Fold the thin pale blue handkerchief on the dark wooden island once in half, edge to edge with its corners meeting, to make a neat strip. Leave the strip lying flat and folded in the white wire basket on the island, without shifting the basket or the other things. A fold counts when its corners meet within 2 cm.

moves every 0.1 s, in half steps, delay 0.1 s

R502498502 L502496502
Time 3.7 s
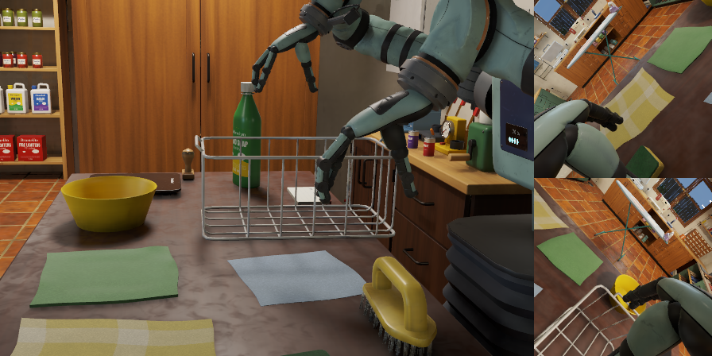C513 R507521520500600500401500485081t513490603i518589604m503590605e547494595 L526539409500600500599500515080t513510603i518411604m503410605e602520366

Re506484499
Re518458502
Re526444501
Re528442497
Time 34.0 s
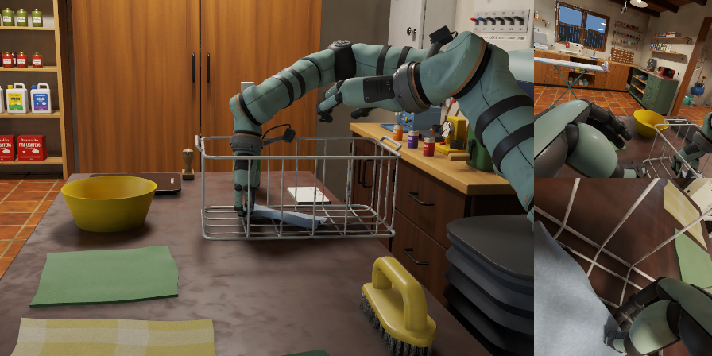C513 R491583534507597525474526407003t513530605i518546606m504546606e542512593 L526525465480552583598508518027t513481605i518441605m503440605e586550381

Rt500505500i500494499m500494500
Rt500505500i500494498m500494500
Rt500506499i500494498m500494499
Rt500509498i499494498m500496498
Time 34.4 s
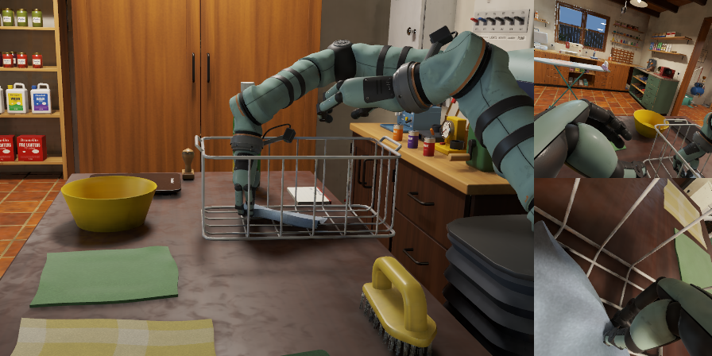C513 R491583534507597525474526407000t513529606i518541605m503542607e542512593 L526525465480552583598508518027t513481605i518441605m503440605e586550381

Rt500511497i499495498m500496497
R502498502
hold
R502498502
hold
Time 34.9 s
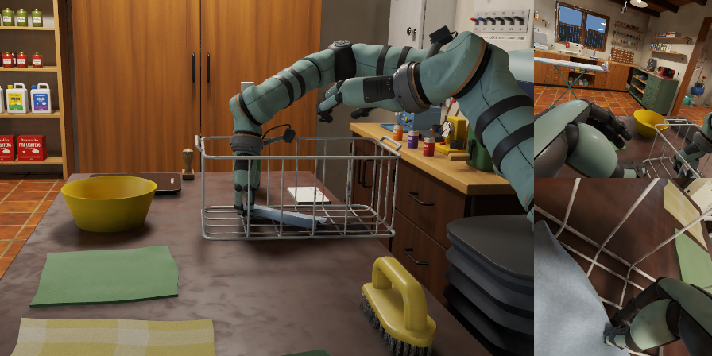C513 R491584534507597525474526407000t513530606i518542606m503542606e542512593 L526525465480552583598508518027t513481605i518441605m503440605e586550381

R502498502
hold
R504500502
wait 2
R502498502
R502500502
hold
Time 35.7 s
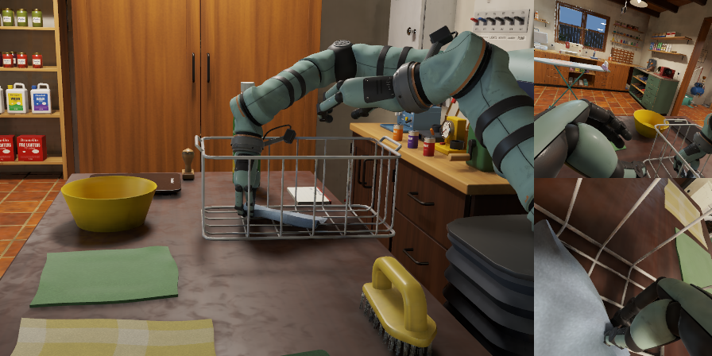C513 R491584534507597525474526407000t513530606i518542606m503542606e542513594 L526525465480552583598508518027t513481605i518441605m503440605e586550381

hold
R502500502
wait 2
R502500502
hold
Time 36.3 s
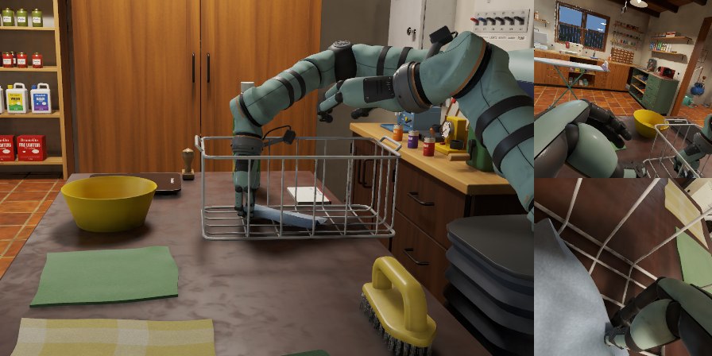C513 R491584535507597525474526407000t513530606i518542606m503542606e542513594 L526525465480552583598508518027t513481605i518441605m503440605e586550381

R504500502
hold
hold
R502498496
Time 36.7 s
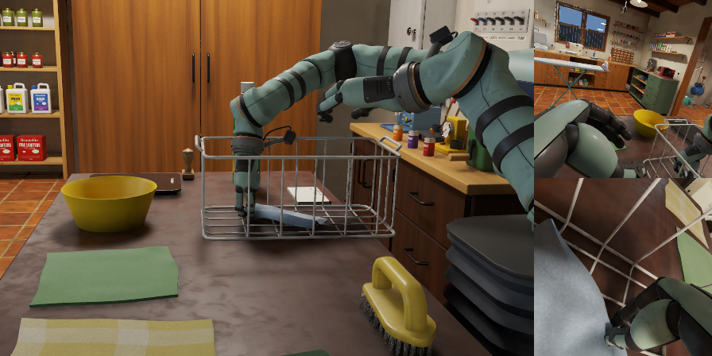C513 R491584535507597525474526407000t513530606i518542606m503542606e542513594 L526525465480552583598508518027t513481605i518441605m503440605e586550381

R499498490
R498496482
R499494476
R499494476
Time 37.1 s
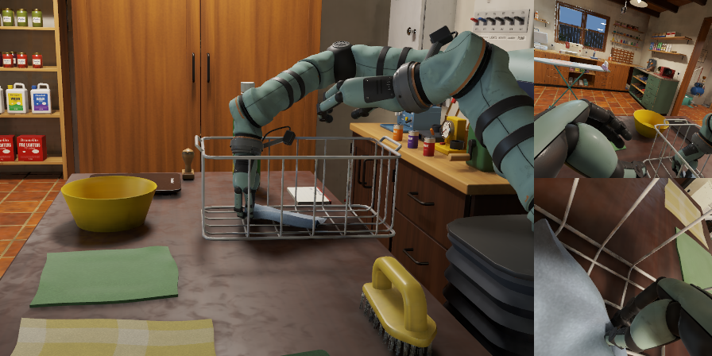C513 R491584532507597525474526407000t513530606i518542605m503542606e541513591 L526525465480552583598508518027t513481605i518441605m503440605e586550381

R497496476
R498496482
hold
hold
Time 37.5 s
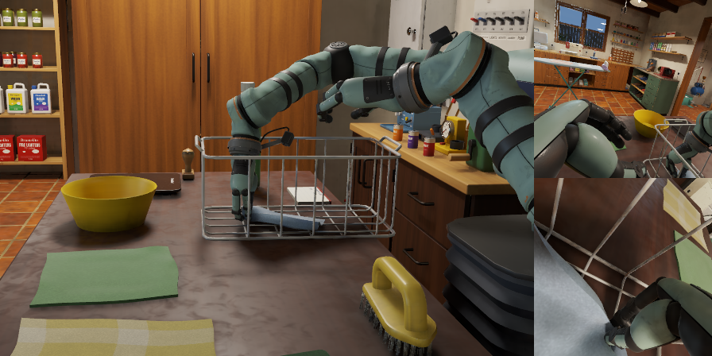C513 R490584528507597525474526407000t513530606i518542605m503542606e540513589 L526525465480552583598508518027t513481605i518441605m503440605e586550381

hold
R502496498502494500500t500508498i500496499m501499499e495498488
R501494494502488500500t500497499i501508501m500510500e490498481
R501490492502488500500t500485499i500518501m501522500
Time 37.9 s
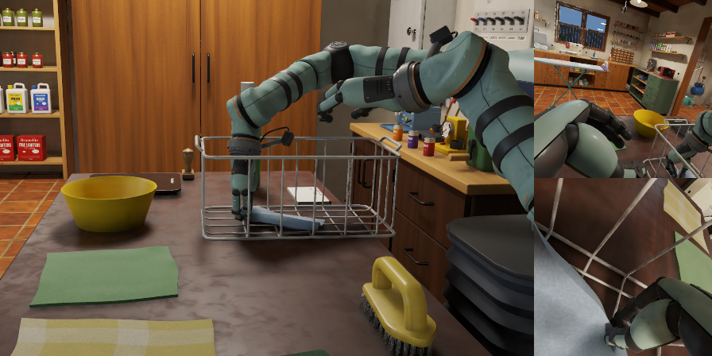C513 R490584527506596526477527406000t513530606i518542606m503543606e539513587 L526525465480552583598508518027t513481605i518441605m503440605e587549381

R499484494502492500500t500481499i500525500m500524499
R502476496t500483499
R502466498
R504458504498506500500
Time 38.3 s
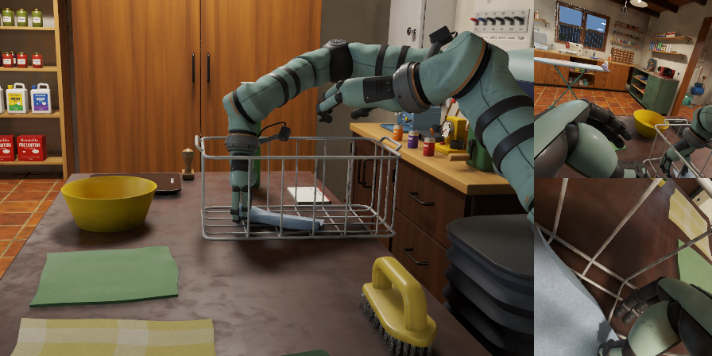C513 R490580526505596527482528406040t513513605i518565606m503566605e539511586 L526525465480552583598508518027t513481605i518441605m503440605e587549381

R505452510498514500500
R506452517498522500500
R508456523498528500500
R508474517498520500500
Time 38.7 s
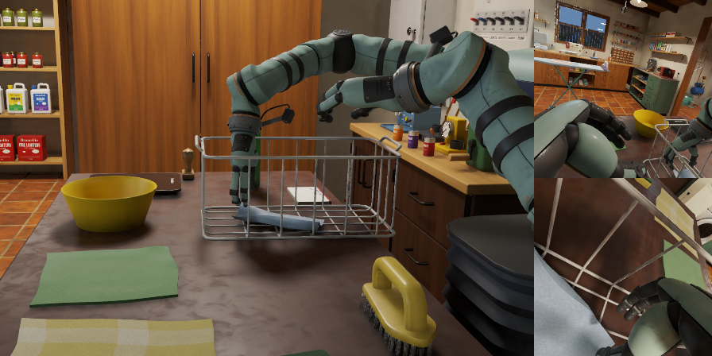C513 R490571528508597525470526408045t513511604i518568606m503568605e542504591 L526525465480552583598508518027t513481605i518441605m503440605e587550381

hold
R502496500
hold
R502496502500502500500t500498500i499502499m500502500
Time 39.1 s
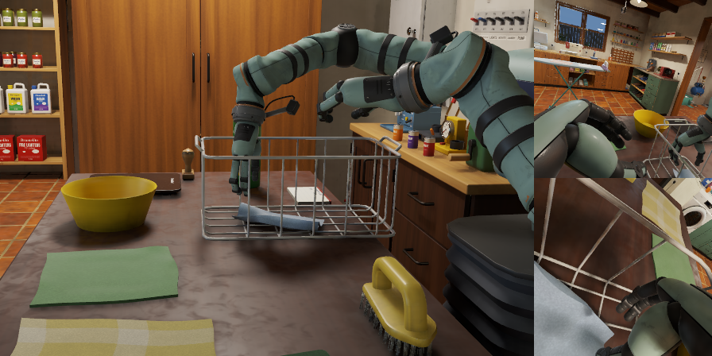C513 R491568530509597524464526410045t513511604i518568606m503568605e543504592 L526525465480552583598508518027t513481605i518441605m503440605e587550381

R507498505496512504500t500492500i499508499m500508500
R509498509493524511500t500492500i500509500m500508500
R511498513493528513500
R513500511493530511500
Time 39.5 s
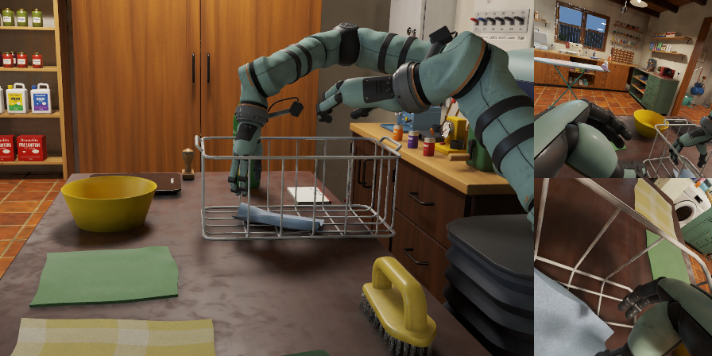C513 R492569531507598520452521415058t512504604i518575605m503575605e546502597 L526525465480552583598508518027t513481605i518441605m503440605e587549381

R511504509493530511500
R511506509493530513500t500499500
R511508509495530513500e513488511
R511510509495530513500
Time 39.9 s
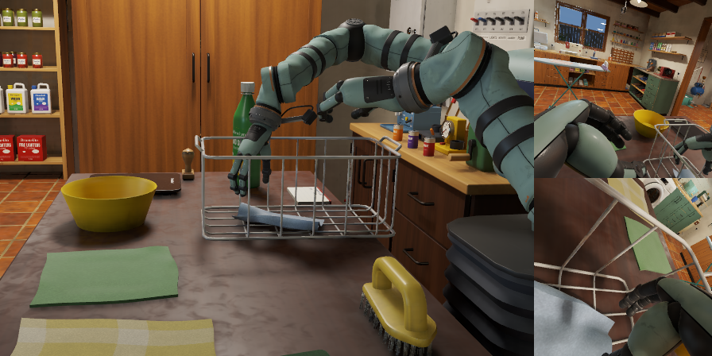C513 R494570533502599514432512427062t512502604i518577605m503576605e550500601 L526525465480552583598508518027t513481605i518441605m503440605e587550381

R511514507495530513500
R511522505497530512500
R507530505497528510500
R504534502497524508500
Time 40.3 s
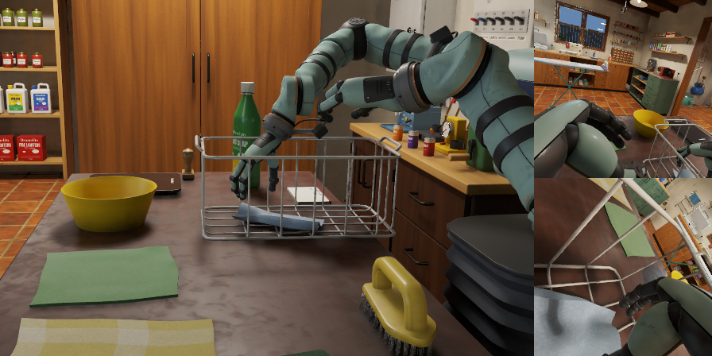C513 R495575534496599511417503444062t512502604i518577605m503576605e550502602 L526525465480552583598508518027t513481605i518441605m503440605e587550381

R504536500498518504500
R502532500498510502500
R502528502500506502500
R502522502500504502500
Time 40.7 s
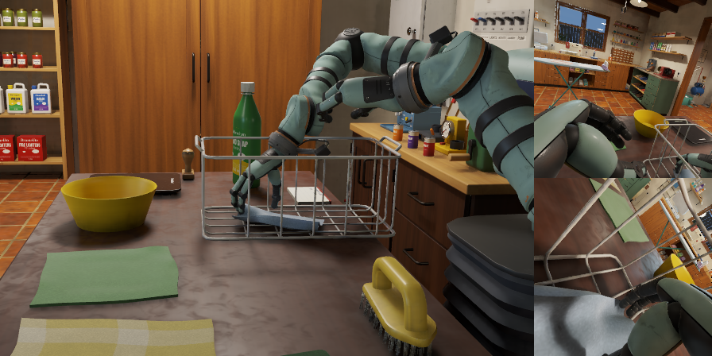C513 R495583535494599510411499454062t512502604i518577605m503576605e548507601 L526525465480552583598508518027t513481605i518441605m503440605e587549381

R502510500
hold
hold
Ri500499500
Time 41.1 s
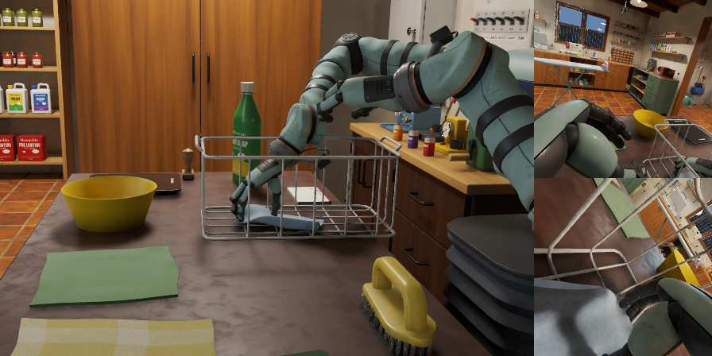C513 R495585535493599510411499455062t512502604i518577605m503576605e548509601 L526525465480552583598508518027t513481605i518441605m503440605e587549381

Rt500498500i500502500m500503500
R502500500498496502500t500494500i500507500m500507500
R502500498494494503500i500508499
R502500498494490501500i500507499
R500500496496486500500t501497500i500502500
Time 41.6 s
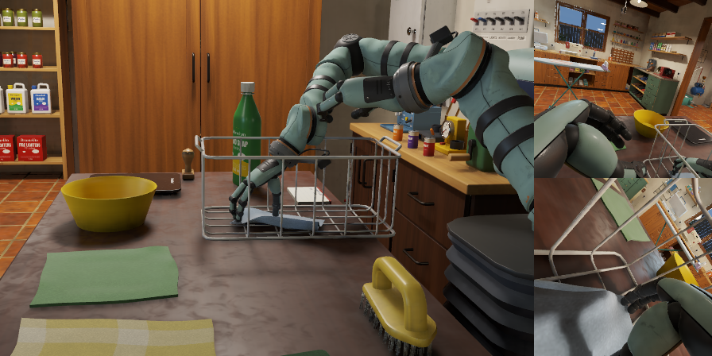C513 R495585534492599507413497451074t512497604i518584605m503582605e549509602 L526525465480552583598508518027t513481605i518441605m503440605e587550381

R499500494498486500500i500499500
R499502494498486498500t501499500
Ri500498500
R502500500500496502500
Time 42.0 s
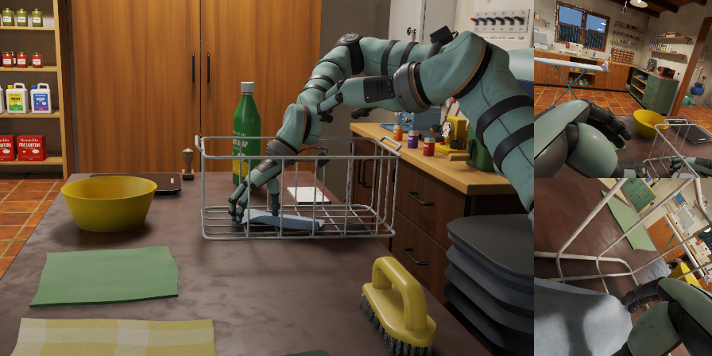C513 R495585533493600505417497444077t512494604i518583605m503583605e549509602 L526525465480552583598508518027t513481605i518441605m503440605e587550381

Rt501502501
hold
R502498500t501503501
R502480500500500498500
R500460500e501466494
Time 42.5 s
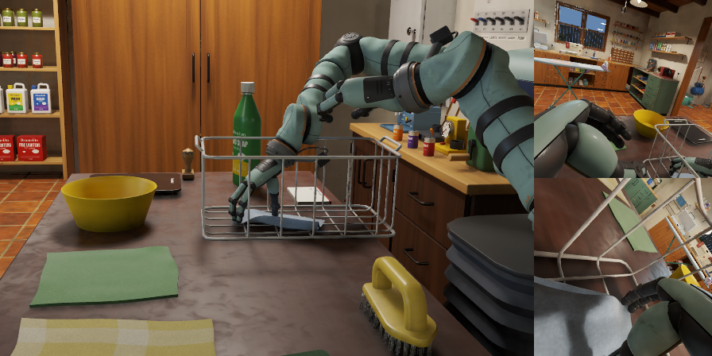C513 R495585533493600506418497443075t513495605i518583605m503583605e549507602 L526525465480552583598508518027t513481605i518441605m503440605e587550381

R500438500504500496500e503454494
R502424500505500493500e510452495
R502418498505498489500
R500414496507494487500
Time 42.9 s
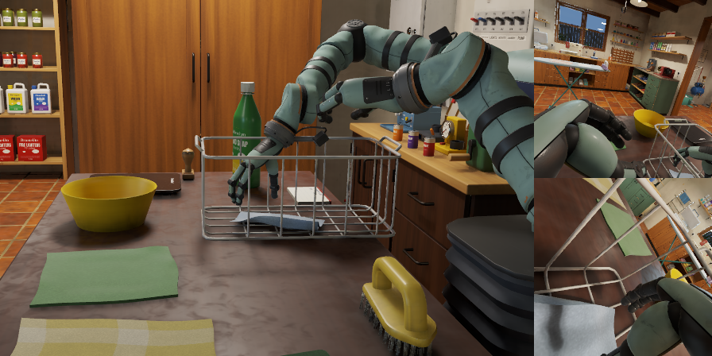C513 R495571533497600508418502443074t513497605i518583605m503583605e551497601 L526525465480552583598508518027t513481605i518441605m503440605e586549381

R497412494506490485500
R495412492506488483500
R495412492510486481500
R495412490510482479500
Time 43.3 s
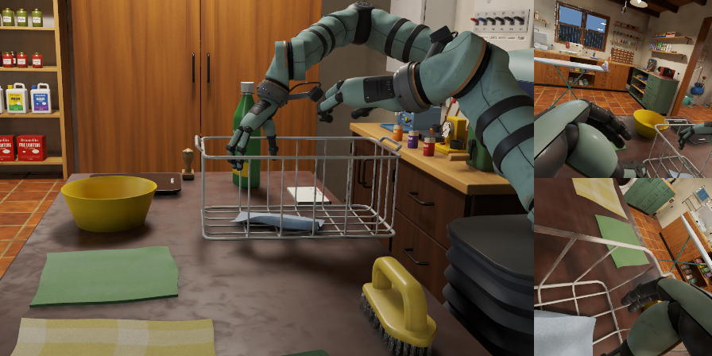C513 R494553532507599513423514437074t513497605i518583605m503583605e551489598 L526525465480552583598508518027t513481605i518441605m503440605e586550381

R495416486510480479500t500499499
R495426488510482479500
R499454492507488487500
Rt499500500
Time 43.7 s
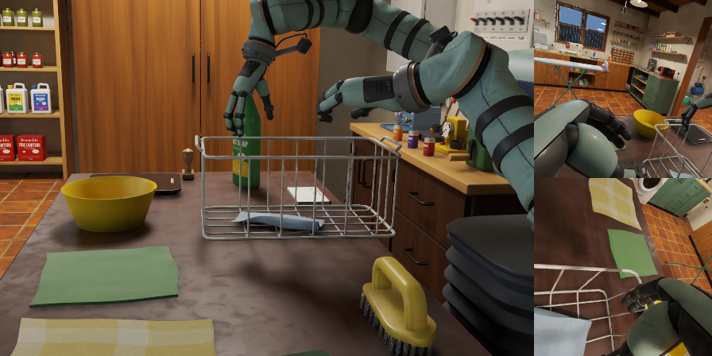C513 R493536530520596522436530429074t513496604i518583605m503583605e549484590 L526525465480552583598508518027t513481605i518441605m503440605e586550381

R502496502
hold
hold
hold
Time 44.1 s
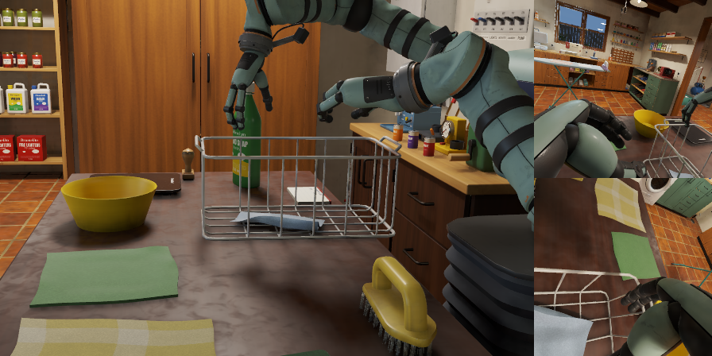C513 R493535530520595523437530429074t512496604i518583605m503583605e548484590 L526525465480552583598508518027t513481605i518441605m503440605e587550381

hold
hold
hold
hold
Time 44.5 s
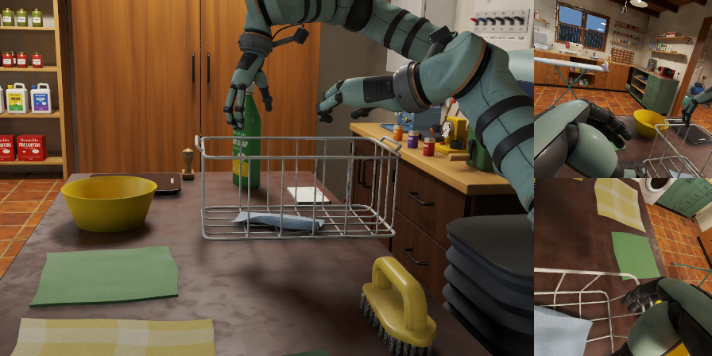C513 R493536530520595523437530429074t512496604i518583605m503583605e548484590 L526525465480552583598508518027t513481605i518441605m503440605e587550381

hold
hold
hold
hold
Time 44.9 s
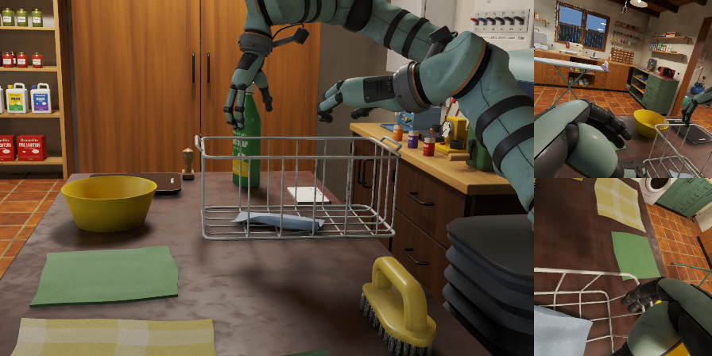C513 R493536530520595523437530429074t512496604i518583605m503583605e548484590 L526525465480552583598508518027t513481605i518441605m503440605e586550381

done
